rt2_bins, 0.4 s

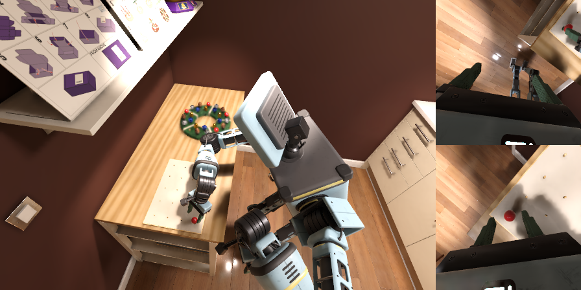R 511 46 912, 29 18 -94, 57 -82 2, 56. L 364 278 1104, 1 0 -100, 0 -100 0, 110. Base. Camera 499 458 1837, -14 -66 -73, -98 18 3

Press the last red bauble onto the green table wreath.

0 129 127 109 128 128 128 125 128 128 128 128 128 128 0 128 128 128
